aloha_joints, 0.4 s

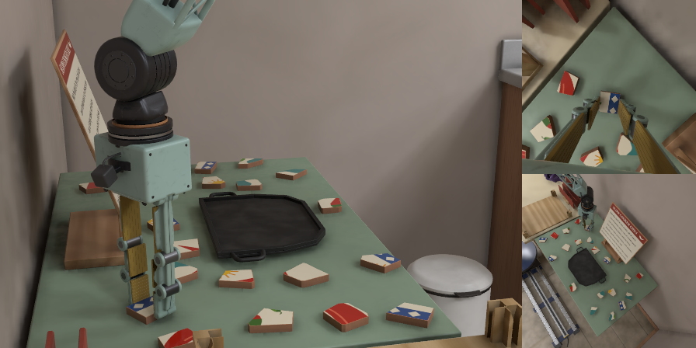R joints -27 49 95 0 36 111, 771 375 31, -1 0 -100, 100 9 -1, 47. Torso joints 110. Base. Camera -115 918 539, 72 -62 -30, -65 -76 -1
[-0.467, 0.863, 1.660, 0.003, 0.624, 1.941, 0.27, 0.110, 0.000, 0.000, 0.000]

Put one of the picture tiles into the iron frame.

[-0.468, 0.851, 1.660, 0.002, 0.635, 1.942, 0.24, 0.110, 0.000, 0.000, 0.000]
